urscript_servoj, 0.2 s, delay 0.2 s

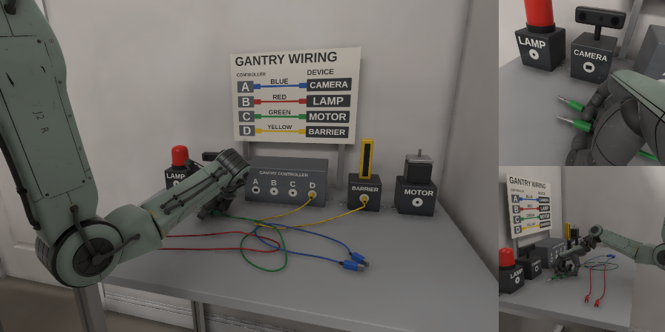R joints 22 -2 105 39 -79 -15, 535 2 7, -3 50 -87, 100 6 0, 14, tips 22 33 128, 23 79 130, 8 53 89, -13 48 80. Torso joints 666. Base. Camera -196 -396 398, 90 31 -29, 32 -95 -3
servoj([0.3844, -0.0283, 1.8352, 0.6866, -1.3703, -0.2548])
rq_move(225)
set_thumb([0.022, 0.033, 0.128])
set_index([0.023, 0.079, 0.130])
set_middle([0.008, 0.053, 0.089])
set_ring([-0.013, 0.048, 0.080])
set_torso([0.666])
set_base([0.000, 0.000, 0.0000])

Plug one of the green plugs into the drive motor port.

servoj([0.3981, -0.0537, 1.8500, 0.6931, -1.3707, -0.2716])
set_base([0.000, 0.000, 0.0004])
